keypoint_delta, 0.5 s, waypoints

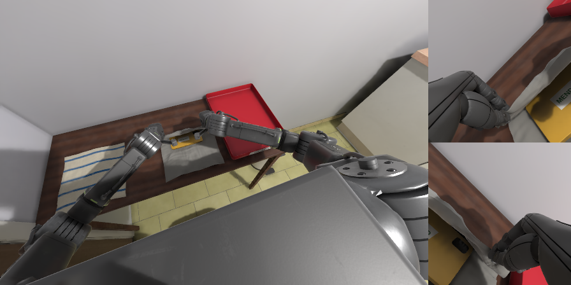R -44 580 426, -7 98 17, -38 -18 90, 0, tips 11 39 104, 18 38 104, 2 42 107, -11 38 102, -24 40 91. L -226 580 366, -5 98 18, 23 19 -96, 0, tips 12 -34 105, 18 -43 106, 4 -42 106, -11 -38 103, -24 -40 92. Base. Camera 631, 0 86 50, 100 0 0

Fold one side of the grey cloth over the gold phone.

R517526448492497517492494516t505521489i498489495m502491495r500500500l500500500 L516526449498497516498495515t504473487i498516493m501509496r500500500l500500500 B500500500
